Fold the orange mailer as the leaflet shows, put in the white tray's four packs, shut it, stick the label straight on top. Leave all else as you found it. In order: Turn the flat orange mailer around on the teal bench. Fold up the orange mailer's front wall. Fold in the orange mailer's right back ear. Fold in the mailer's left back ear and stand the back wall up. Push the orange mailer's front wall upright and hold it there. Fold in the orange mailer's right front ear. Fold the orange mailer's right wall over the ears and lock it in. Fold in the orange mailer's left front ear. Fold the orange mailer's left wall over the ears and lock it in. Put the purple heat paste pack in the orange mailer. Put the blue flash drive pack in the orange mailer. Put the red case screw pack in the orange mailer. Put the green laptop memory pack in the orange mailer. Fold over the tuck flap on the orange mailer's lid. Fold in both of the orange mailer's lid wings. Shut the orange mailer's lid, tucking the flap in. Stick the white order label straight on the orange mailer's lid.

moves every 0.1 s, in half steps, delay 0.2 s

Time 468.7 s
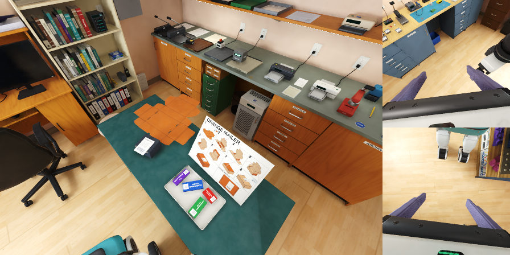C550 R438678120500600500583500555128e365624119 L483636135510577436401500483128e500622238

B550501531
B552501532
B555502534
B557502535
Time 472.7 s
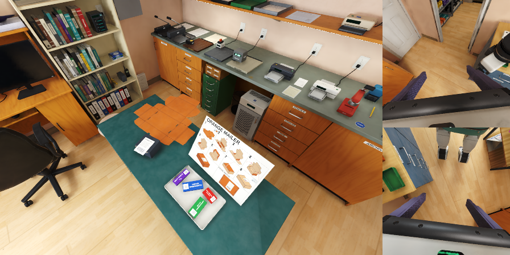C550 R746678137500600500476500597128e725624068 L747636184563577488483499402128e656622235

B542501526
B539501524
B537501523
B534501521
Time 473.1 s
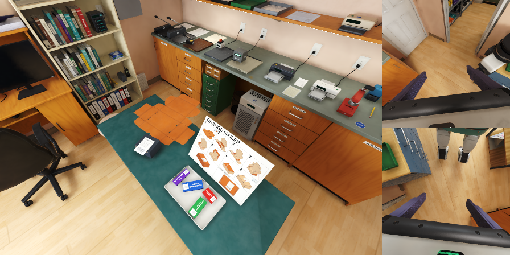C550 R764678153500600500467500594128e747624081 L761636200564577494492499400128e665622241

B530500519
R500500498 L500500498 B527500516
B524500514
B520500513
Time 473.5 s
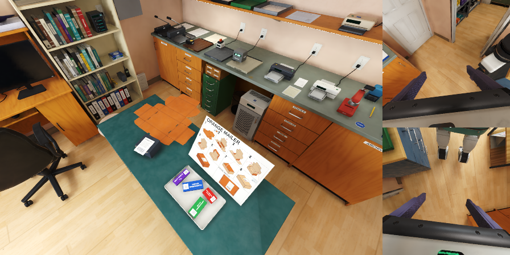C550 R774678163500600500462500593128e763624091 L769636210564577498497499400128e671622246

B517500511
B514500508
B510500506
B506500504
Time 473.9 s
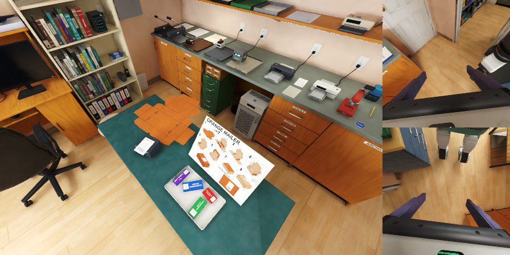C550 R781678170500600500459500591128e771624097 L774636216564577500501499400128e675622249

R498498500 B503500502
B502500502
B504500504
R500500500 B508500507
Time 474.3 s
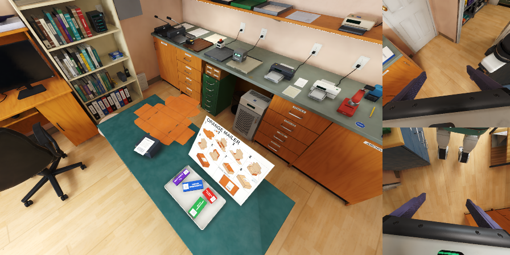C550 R783678172500600500458500591128e773624099 L775636218564577501502500400128e675622250

B512500511
B515501514
B519501518
B523500521
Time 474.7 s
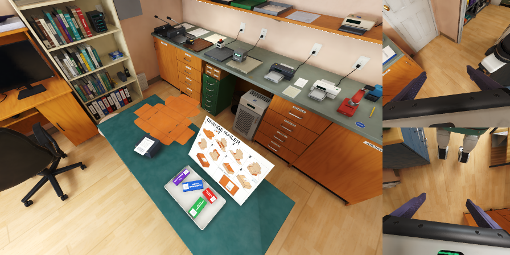C550 R785678176500600500455500590128e778624104 L776636222564577503504500400128e676622252

L500500502 B526500525
B529501528
B532501531
B536501534
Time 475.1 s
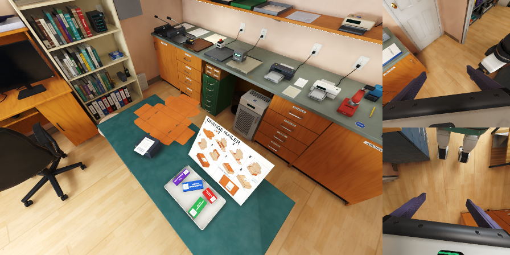C550 R791678188500600500449500586128e790624116 L779636233564577507511500401128e677622257

B539501538
R500500502 B542502541
B545502543
B548502546
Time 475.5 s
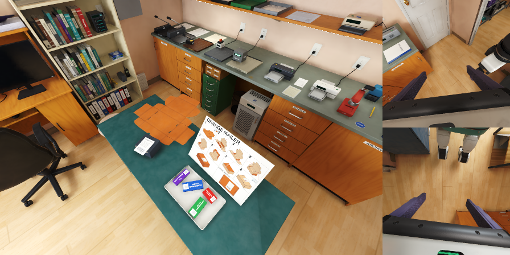C550 R800678210500600500439500579128e806624137 L782636254563577515523500403128e678622264

B551502549
B554503551
B556503554
B558503556
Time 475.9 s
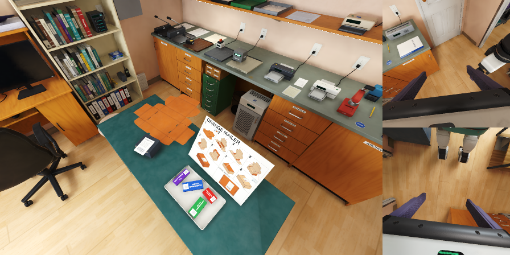C550 R806678234500600500430500571128e824624166 L783636275560577523536500407128e678622273

B560503558
B563503560
B565504563
B567504564
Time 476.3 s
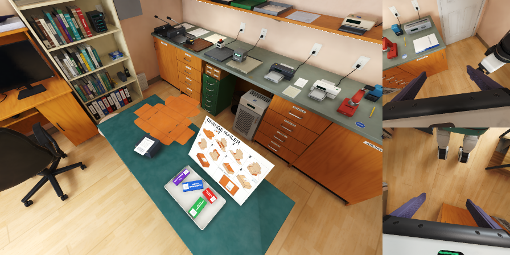C550 R809678267500600500418500558128e839624204 L780636304556576533551500414128e677622284

L498500502 B568504566
B570504567
B571505568
R498502502 B572505569
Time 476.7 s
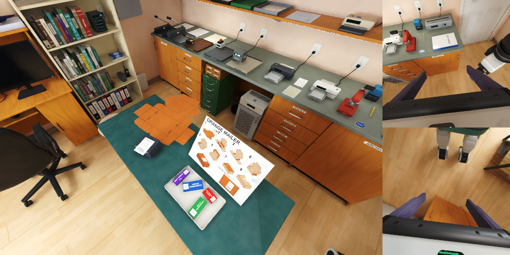C550 R806678305500600500409500541128e847624250 L770636336548577543567500426128e673622296

B573505571
B574505572
B575505572
B576505572
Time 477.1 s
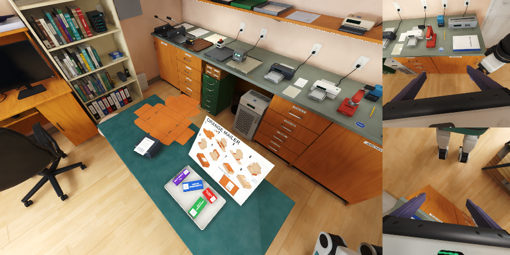C550 R794678345500600500402500520128e846624300 L752636367538577552581500442128e666622307

B576505573
B576505573
B576505573
B575505573
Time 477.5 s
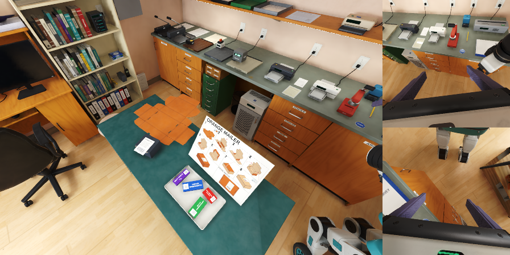C550 R770678387500600500400500495128e834624350 L724636398524577560593500464128e657622317

B575505572
L498500498 B575505572
B574505571
B573504570
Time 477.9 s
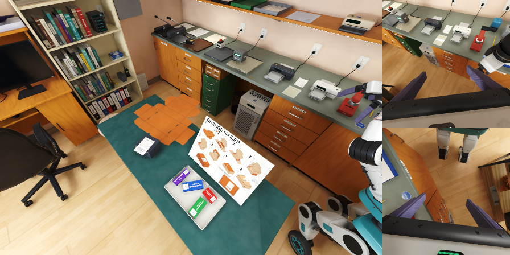C550 R745678414500600500403500476128e811624396 L697636416512577563598500482128e645622325

B571504569
B570504568
B569505567
B568504565
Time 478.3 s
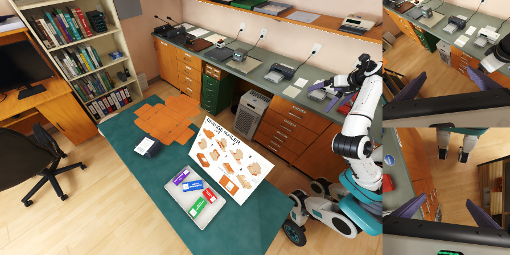C550 R711678439500600500410500456128e780624434 L665636430498577564600500503128e633622330

B566504563
B564503562
B562503560
B560503557
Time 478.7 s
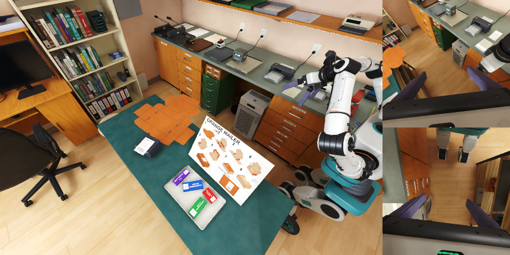C550 R672678455500600500422500438128e745624463 L628636437484577562597500525128e621622332

L500500500 B558503555
B555503553
B552503551
B549502548
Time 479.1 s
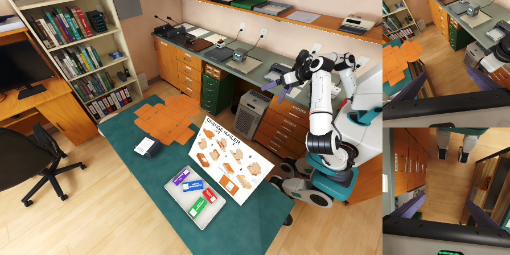C550 R643678462500600500432500427128e711624482 L603636437475577559592499540128e610622332

R502498500 B547502545
B544501542
B541501539
L502500500 B538501536
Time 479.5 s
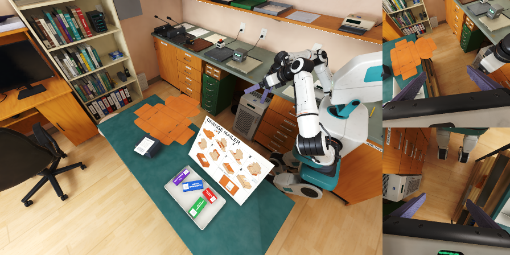C550 R616678463500600500443500418128e680624493 L579636433467577555585499552128e602622331

B534501533
B531501530
B528501527
B524501523
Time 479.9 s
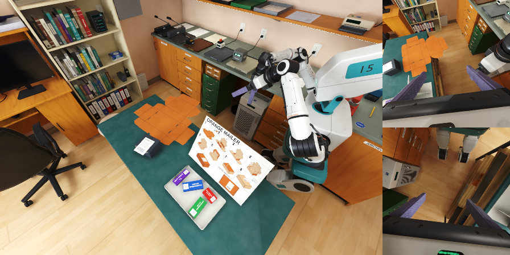C550 R595678462500600500453500412128e657624499 L562636428461577551579499561128e596622329

B520500520
B517500516
R502500502 L502498502 B514500513
B510500509
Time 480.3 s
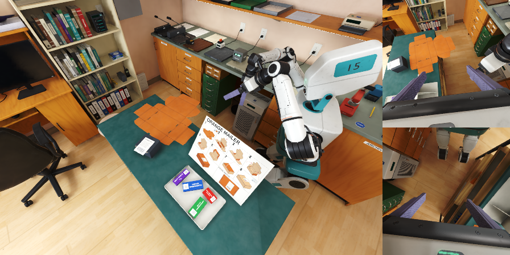C550 R581678460500600500459500409128e643624501 L551636424457577548574499567128e592622328

B506500506
hold
hold
L500500500
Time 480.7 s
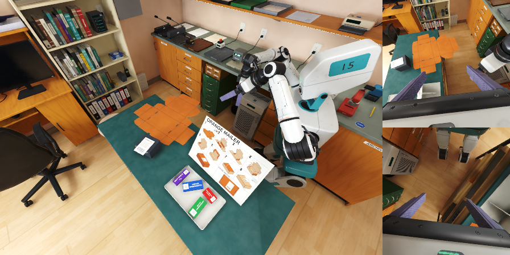C550 R577678460500600500461500408128e638624501 L548636423456577547573499568128e591622327

hold
hold
R485510491492512503500
R465522482482528505500
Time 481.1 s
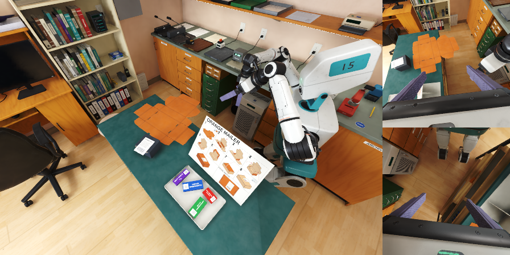C550 R578678460500600500461500408128e639624501 L548636423456577547573500568128e591622327

R446534472472542506500
R430540465465554510500
R424542465461558509500
R422540467457560507500e488534523
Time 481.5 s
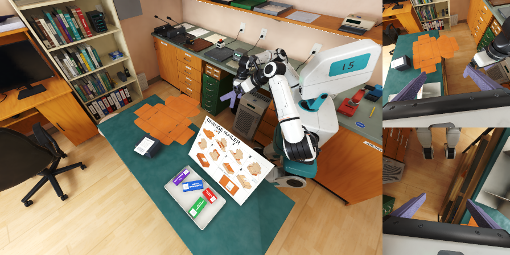C550 R567684454492598482436481425128e635630504 L548636423456577547573500568128e591622328

R422538469458560503500e489534521
R422534471458560503489e489536521
R421534475456558501500e491536519
R421532479454558501480e489538517
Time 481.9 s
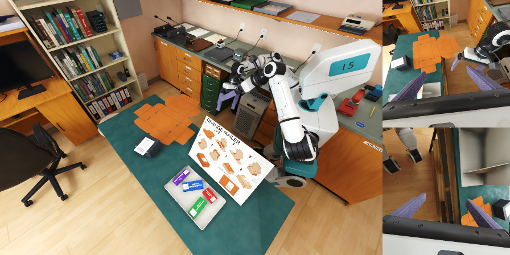C550 R550693447476589460412463469128e632637509 L548636423456577547573500568128e591622327

R421530483454558499500
R425528483454556497491
R427528487454556497500
R428528491454556497490
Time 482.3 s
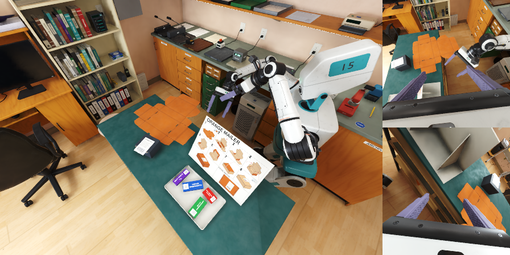C550 R533699443458573447410463521098e629646511 L548636423456577547573500568128e591622328

R432526496452556497500
R434526500452554497491
R438526504450554499500
R441526508450554499491
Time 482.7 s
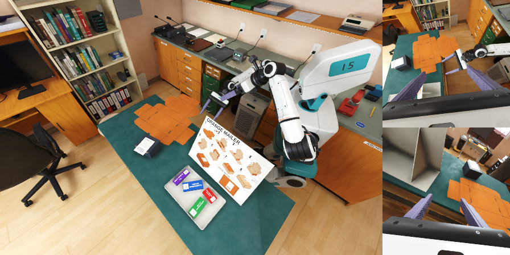C550 R518705442437556446427482566080e626652511 L548636423456577547573500568128e591622328

R447524511450554499500
R451524517450554499490
R456524523450552501500e475506458
R462524528450552503492e474524466
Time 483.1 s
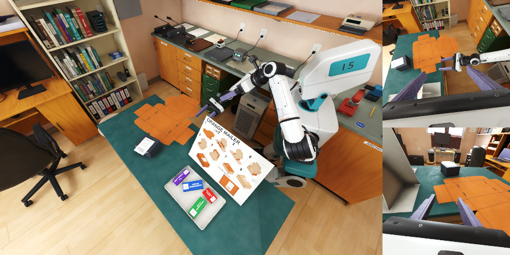C550 R506711444418538457459514590061e622652504 L548636423456577547573500568128e591622328

R468524530450552503500e479546485
R476526534450552505497e482570499
R483528539451552507500e484582499
R491528540451552509500e487578491
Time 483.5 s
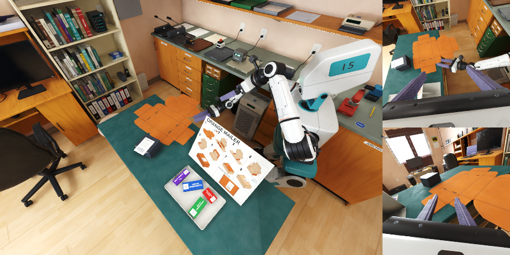C550 R499717452404523484498552585050e617662500 L548636423456577547573500568128e591622327

R501526540449552513500e487572483
R509522543451550517500
R517522543453550521500
R525520544452550523500
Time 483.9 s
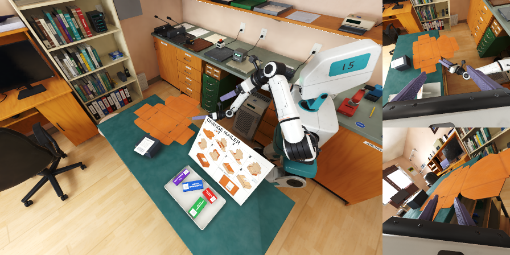C550 R499722460402514510518578560050e615678498 L548636423456577547573500568128e591622328

R535522542454550527500
R543520543456548529500
R546520539462542530500e500550462
R544516535470538528500
